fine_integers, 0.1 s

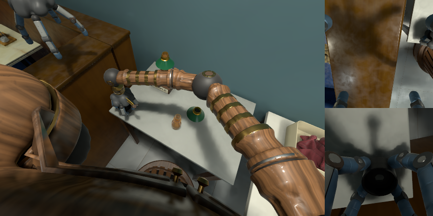R 421 390 862, 0 0 -100, -38 93 0, 51, tips 0 -33 178, 35 0 179, 1 37 178, -36 1 178. L 458 642 1265, 10 10 -99, 61 -79 -2, 195, tips 0 110 179, 110 0 179, 0 -110 179, -110 0 179. Camera 98 30 1594, 47 17 -86, 35 -94 0
42120,39012,86178,-6064,30779,-19,5099,0,-3320,17819,3519,-18,17859,57,3739,17832,-3560,90,17801,45801,64177,126525,-29089,-9964,-1887,19540,0,10977,17882,10985,0,17878,0,-10983,17879,-10984,-1,17878

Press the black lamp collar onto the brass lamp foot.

43649,36676,89079,-5936,30830,-44,3630,0,-128,15927,-1079,-14,14850,-2,-788,14925,896,0,14926,45790,64159,126538,-29086,-9962,-1888,19540,0,10978,17881,10985,0,17878,0,-10986,17877,-10984,-1,17878
